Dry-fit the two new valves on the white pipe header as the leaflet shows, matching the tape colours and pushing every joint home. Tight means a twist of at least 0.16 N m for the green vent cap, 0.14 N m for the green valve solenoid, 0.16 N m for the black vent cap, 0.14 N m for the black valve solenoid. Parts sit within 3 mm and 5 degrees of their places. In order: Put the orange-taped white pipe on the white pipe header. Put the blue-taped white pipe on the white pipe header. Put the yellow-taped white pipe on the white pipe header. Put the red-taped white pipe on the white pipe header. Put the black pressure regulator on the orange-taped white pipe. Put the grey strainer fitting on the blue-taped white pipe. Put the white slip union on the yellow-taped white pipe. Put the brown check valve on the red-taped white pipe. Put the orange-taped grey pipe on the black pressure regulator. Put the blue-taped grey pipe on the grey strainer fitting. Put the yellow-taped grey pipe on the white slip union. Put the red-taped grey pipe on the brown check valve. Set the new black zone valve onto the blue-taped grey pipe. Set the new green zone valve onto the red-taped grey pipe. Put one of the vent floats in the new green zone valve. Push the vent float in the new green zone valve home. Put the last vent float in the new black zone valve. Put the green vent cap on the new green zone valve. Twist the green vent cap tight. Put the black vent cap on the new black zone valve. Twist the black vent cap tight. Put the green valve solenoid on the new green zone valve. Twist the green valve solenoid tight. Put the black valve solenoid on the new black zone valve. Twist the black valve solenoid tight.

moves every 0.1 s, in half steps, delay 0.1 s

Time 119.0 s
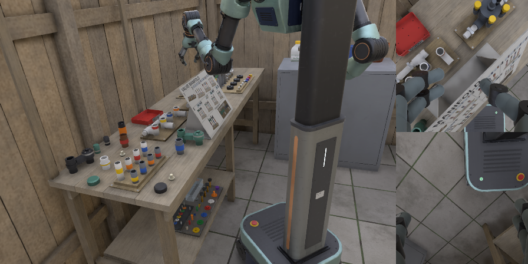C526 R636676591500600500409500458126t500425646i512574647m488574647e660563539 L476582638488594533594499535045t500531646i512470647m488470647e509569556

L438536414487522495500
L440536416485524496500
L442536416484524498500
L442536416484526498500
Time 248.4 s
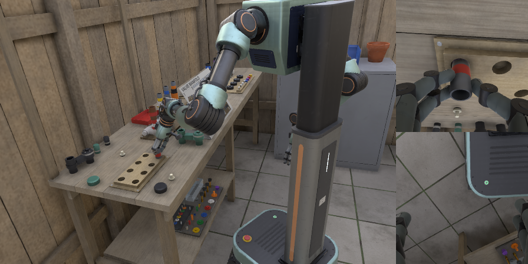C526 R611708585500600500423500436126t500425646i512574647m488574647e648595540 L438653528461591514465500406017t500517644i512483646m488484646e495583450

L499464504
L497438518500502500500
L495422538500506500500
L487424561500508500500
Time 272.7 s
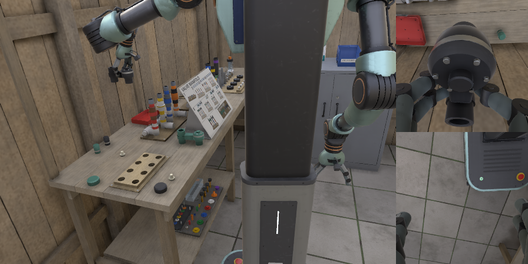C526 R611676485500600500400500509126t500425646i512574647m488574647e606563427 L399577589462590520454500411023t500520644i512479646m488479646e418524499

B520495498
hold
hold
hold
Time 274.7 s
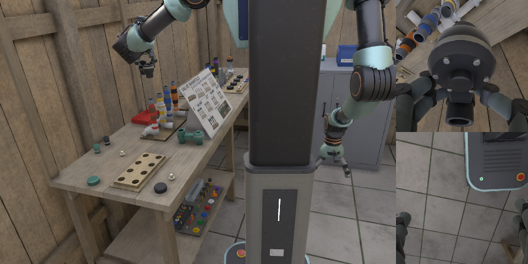C526 R615676494500600500401500510126t500425646i512574647m488574647e609563437 L423580620484590540409502459023t500520644i512479646m488479646e433540518

L569522571500580500500
L569528571500574500500
L565532563503562500500
L547532542503544500500
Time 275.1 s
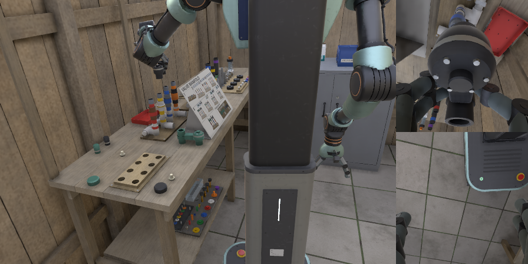C526 R615676494500600500401500510126t500425646i512574647m488574647e609563437 L438587636509591541401503515023t500520644i512479646m488479646e447546534

L524528519501528502500
L507514502
hold
L501494494500500500500
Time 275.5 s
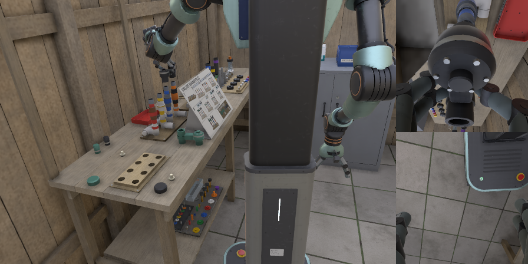C526 R615676494500600500401500510126t500425646i512574647m488574647e609563436 L445593642518590539407503537023t500520644i512479646m488479646e454546542

hold
L502496499t500469485m500529486
L502508499
L502518499
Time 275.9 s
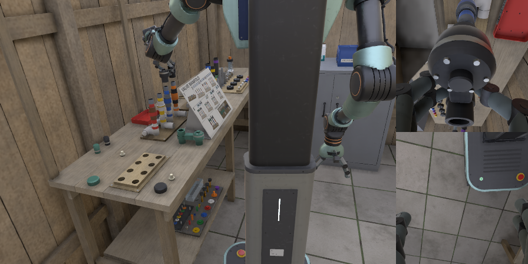C526 R615676494500600500401500510126t500425646i512574647m488574647e609563437 L445593642519590539407503537023t500520644i512479646m488479646e454546542

L500522497
L500520497500500500500
L500522497
L502522499
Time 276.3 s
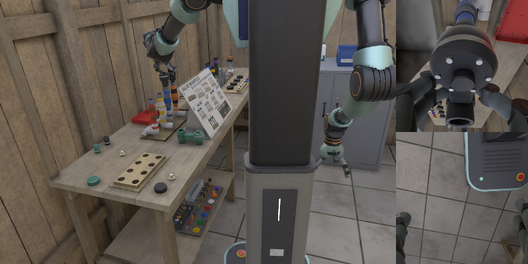C526 R615676494500600500401500510126t500425646i512574647m488574647e609563437 L445599642519590538407503537024t500520645i512480646m488480646e455546543

L503528498
L503532498
L503530498
L502524496
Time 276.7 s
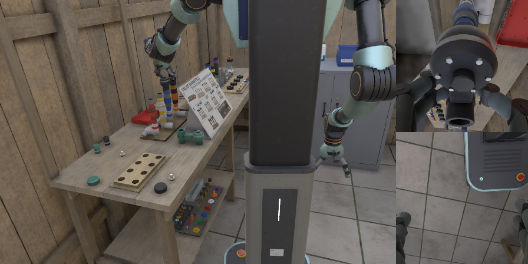C526 R615676494500600500401500510126t500425646i512574647m488574647e609563437 L445605642519590539407503537023t500520645i512480646m488480646e457547544

L502526496
L502524496
L500512497
L500502497t500466481i500525490m500527489
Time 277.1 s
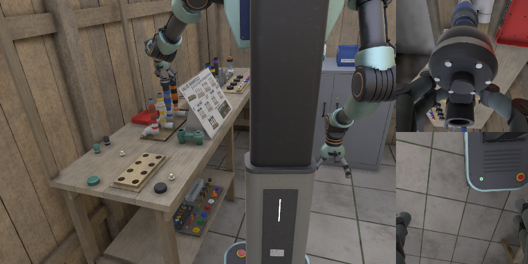C526 R615676494500600500401500510126t500425646i512574647m488574647e609563437 L445606642518590540407502537023t500520645i512480645m488480646e458546544

L502500496
L502500496
hold
Lt500467482i500527489m500528488
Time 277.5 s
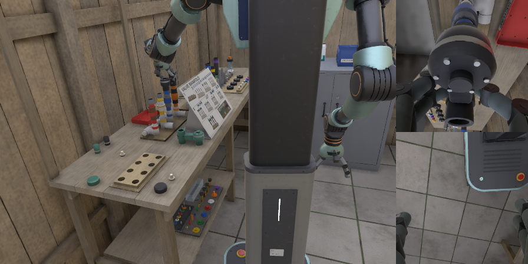C526 R615676494500600500401500510126t500425646i512574647m488574647e609563437 L445605642518590539407503537023t500520644i512479646m488479646e457547543

Lt500474488i500521492m500522492
L503498498t500491497i500507498m500508498
L502494496t500501500i500499500m500499500
L502492496t500502500i500498500m500498500
L502490499t500503500i500497500m500497500
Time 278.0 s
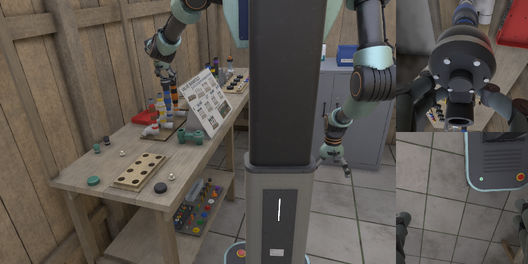C526 R615676494500600500401500510126t500425646i512574647m488574647e609563437 L445605642519590539407503537026t500521645i512478646m488479647e457547544

L502476499t500503500i500496500m500496500
L502456496t500513500i500489500m500489500
L507430482498492501500t500511500
L513418468495482504500
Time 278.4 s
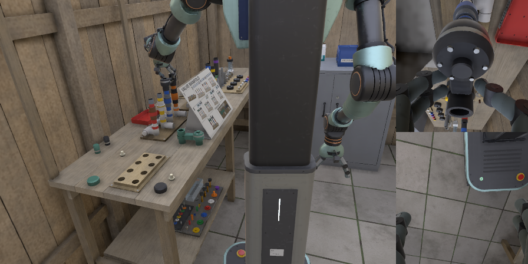C526 R615676494500600500401500510126t500425646i512574647m488574647e609563437 L445601642519590539407503537036t500526645i512473646m488473647e456546543

L525438441492468503500t500504500
L536468418488456501500
L544484402484444502500t500501501
L549488395482434499500
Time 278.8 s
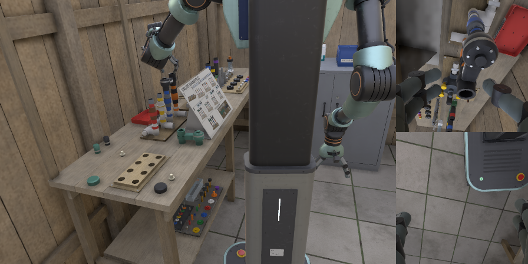C526 R615676494500600500401500510126t500425646i512574647m488574647e609563437 L449589631508593537401502517052t500535645i512466646m488466647e450551532

L548492394480428497500
L546492392479424496500
L546492395480422493500
L545492396480422490500
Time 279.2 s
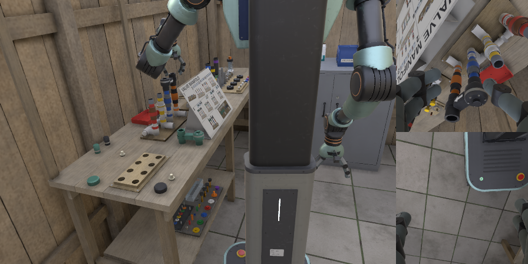C526 R615676494500600500401500510126t500425646i512574647m488574647e609563437 L458587608493597524406502466053t500536646i512466646m488466647e448555520

L545492393482424486500
L544492392484426485500
L542496393485432484500
L542502393488438484500
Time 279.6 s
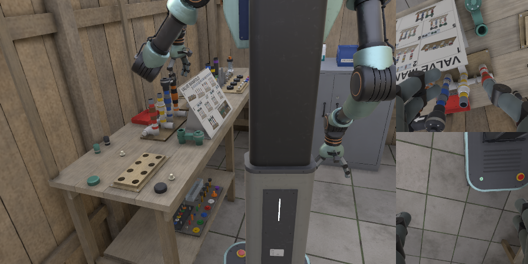C526 R615676494500600500401500510126t500425646i512574647m488574647e609563437 L466585586492599508438501422053t500536646i512466646m488466647e444556512

L535512414492452486500
L523522445496468491500
L511520474496484495500
L504510492498494497500
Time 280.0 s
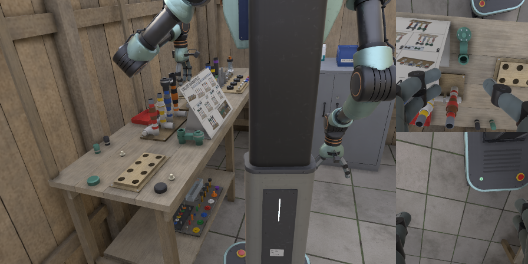C526 R615676494500600500401500510126t500425646i512574647m488574647e609563437 L473588568499600501468501405053t500536646i512466646m488466647e434547502

L503502500
hold
hold
R502506499e500506500 L502504499e500506500
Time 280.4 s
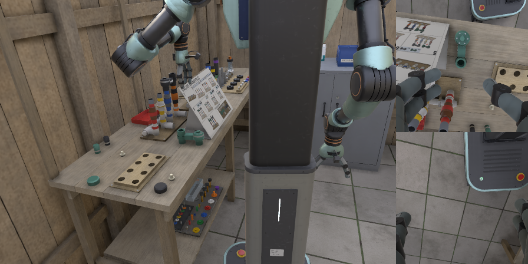C526 R615676494500600500401500510126t500425646i512574647m488574647e609563437 L473589567500600500471500404053t500536646i512466646m488466647e433546501

R502520499e500522500 L502518499e500520500
R502536499e500538500 L502536499e500536500
R500548500e500546503 L502548499e503548498
R500554500e499548506 L500552500e506552495
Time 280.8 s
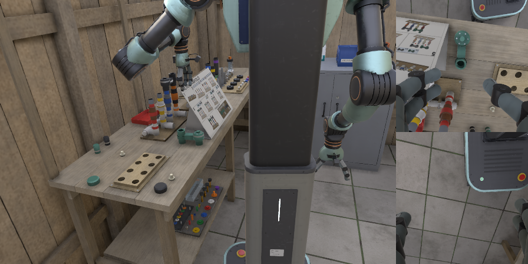C526 R615680494500600500401500510126t500425646i512574647m488574647e609567437 L473594567500600500471500404053t500536646i512466646m488466647e433551501

R502548499e501544504 L500548500e505548496
R502538499e500540500 L502538499e500540500
R502526499e500536493 L503526498e491530504
hold
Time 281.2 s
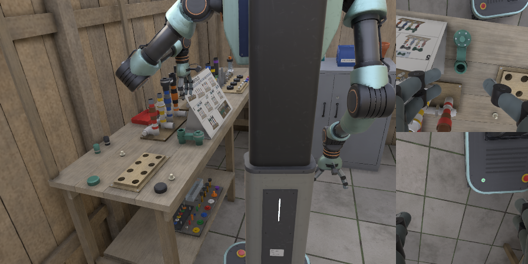C526 R615690494500600500401500510126t500425646i512574647m488574647e609576438 L473604567500600500471500404053t500536646i512466646m488466647e434561500

hold
hold
hold
hold
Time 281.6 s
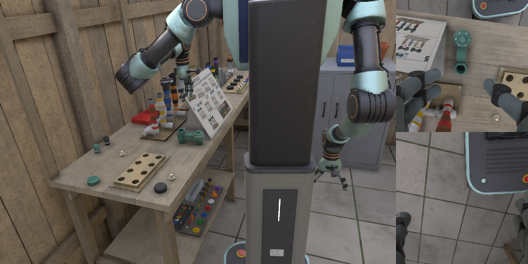C526 R615692494500600500401500510126t500425646i512574647m488574647e609579437 L473605567500600500471500404053t500536646i512466646m488466647e433562501

L502520499
L502546499
L502578499
L501598502501500502500
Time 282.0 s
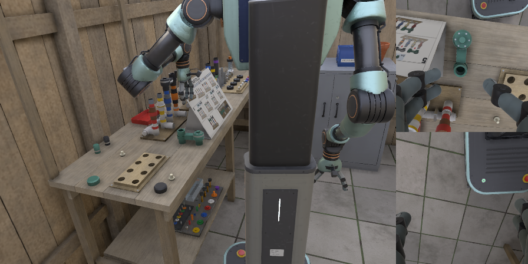C526 R615692494500600500401500510126t500425646i512574647m488574647e609579437 L473610567501600500471500404053t500536646i512466646m488466647e436566499

L502612499
L503608500
L502588499
L500562500
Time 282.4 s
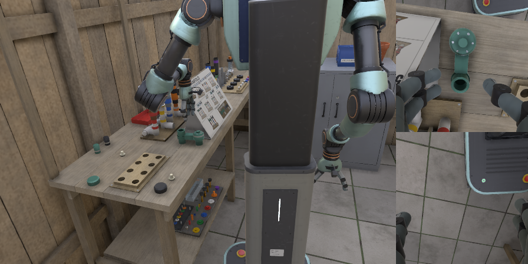C526 R615692494500600500401500510126t500425646i512574647m488574647e609579437 L473632567500600500471500404053t500536646i512466646m488466647e451579492

R500500500 L500530500501502502500
hold
hold
hold
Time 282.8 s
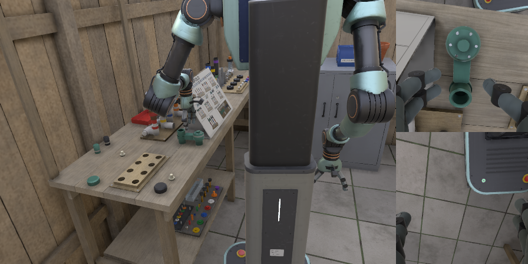C526 R615692494500600500401500510126t500425646i512574647m488574647e609579437 L473641568500600500470500405053t500536646i512466646m488466647e456582490

hold
hold
L500500503
hold
hold
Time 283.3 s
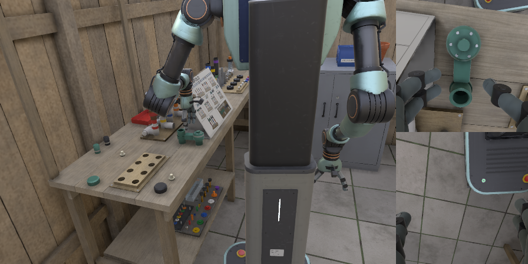C526 R615692494500600500401500510126t500425646i512574647m488574647e609579437 L473641568500600500470500405053t500536646i512466646m488466647e456582490

hold
L503532498t500495500i500505500m500505500
L503562498
L503568498499500498500t500495500m500505500
L502552499t500494500i500505500m500505500
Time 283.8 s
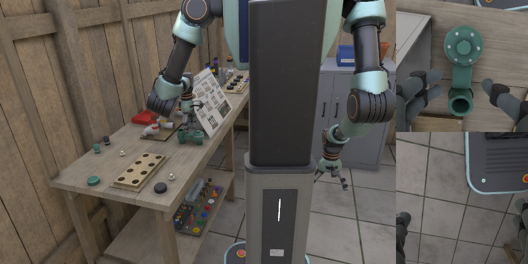C526 R615692494500600500401500510126t500425646i512574647m488574647e609579437 L473648568500600500470500405047t500533646i512469646m488469647e460584490

L500534500t500494500i500505500m500505500
L500520500t500494500m500505500
Lt500494500i500504500m500505500
Lt500494500i500504500m500505500
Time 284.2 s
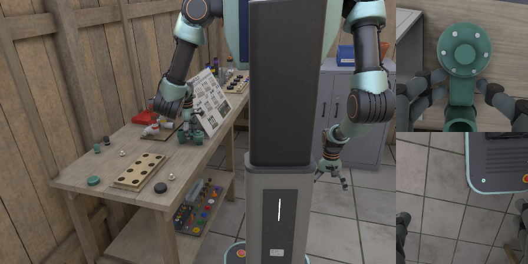C526 R615692494500600500401500510126t500425646i512574647m488574647e609579437 L473656568500600499470500405035t500526646i512474646m488474647e463586490

Lt500494500i500504500m500505500
Lt500499499i500504500m500505500
Lt500500499i500504500m500500499
Lt500491497i500505499m500506498
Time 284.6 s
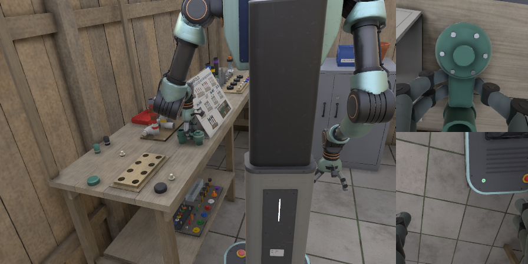C526 R615692494500600500401500510126t500425646i512574647m488574647e609579437 L473656568500600500470500405028t500523646i512478647m488478647e464586490

Lt500476490i500514495m500516494
Lt500465482i500523490m500525490
Lt500464480i500526489m500528488
Li500527488
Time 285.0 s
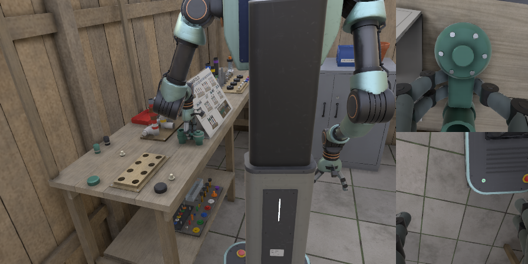C526 R615692494500600500401500510126t500425646i512574647m488574647e609579437 L473656568500600500470500405024t500519645i512479646m488479646e464586490

L502494499t500466481m500529488
L502478499
L499458496504502502500
L492438473517512510500
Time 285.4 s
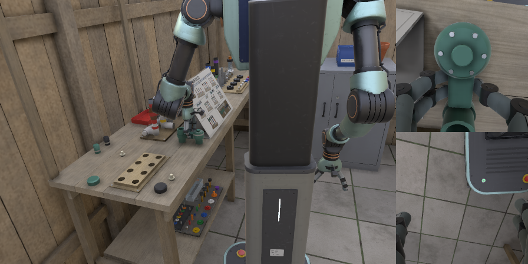C526 R615692494500600500401500510126t500425646i512574647m488574647e609579437 L473654568500600500470500405023t500519645i512479646m488479646e463586490

L483424448530526517500
L474426439526542518500
L466438448510554517500
L463450480497562512500
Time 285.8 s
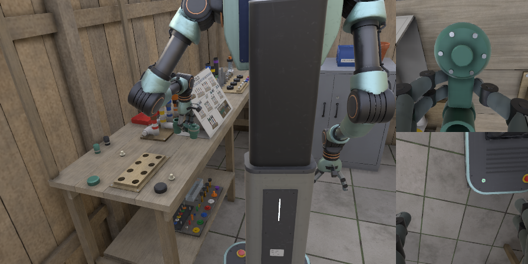C526 R615692494500600500401500510126t500425646i512574647m488574647e609579437 L469639558492598518448511415023t500519645i512479646m488479646e448574476

L464460535480566503500
L466472568469566496500
L479494561471552492500
L492512533480534490500
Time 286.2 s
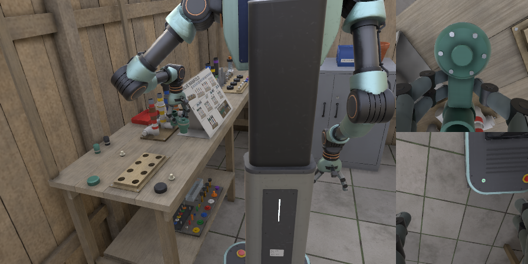C526 R615692494500600500401500510126t500425646i512574647m488574647e609579437 L461633565497600507415501447023t500519645i512479646m488479646e434563486

L500512510491518494500
L502500499497506500500
hold
hold
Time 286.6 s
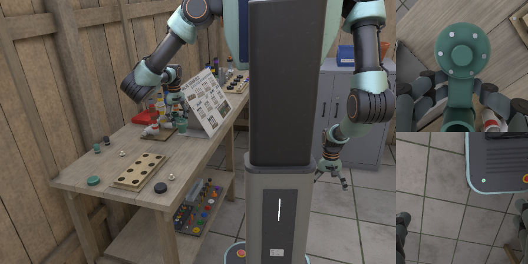C526 R615692494500600500401500510126t500425646i512574647m488574647e609579437 L461635567500600500410500456023t500519645i512479646m488479646e439569492

R501498502 L503496500
R501488502e500488500 L503486500e500488500
R502470499e500472500 L502468499e498470501
R500456497e500458497 L502452499e496454501
